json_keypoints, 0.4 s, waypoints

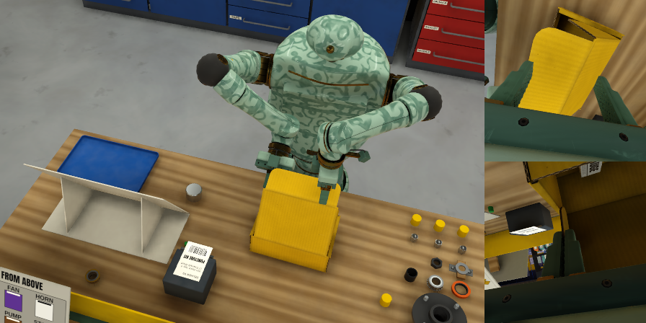R 511 -107 141, 85 -6 -53, 9 100 3, 2. L 534 56 255, -7 0 -100, 100 6 -7, 78. Base. Camera 1461 48 1359, -65 -16 -75, -25 97 1
{"right": {"points": [408.9, -99.2, 204.4, 509.7, -117.9, 141.0, 511.8, -95.9, 141.7]}, "left": {"points": [542.1, 55.6, 374.8, 582.4, 58.6, 251.6, 484.8, 52.4, 258.5]}, "base": [0.0, 0.0, 0.000]}

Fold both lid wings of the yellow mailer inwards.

{"right": {"points": [409.1, -99.3, 204.0, 509.9, -118.1, 140.7, 512.1, -95.2, 141.5]}, "left": {"points": [548.7, 41.8, 339.1, 584.4, 41.1, 214.5, 487.0, 42.9, 225.1]}, "base": [0.0, -0.1, 0.000]}
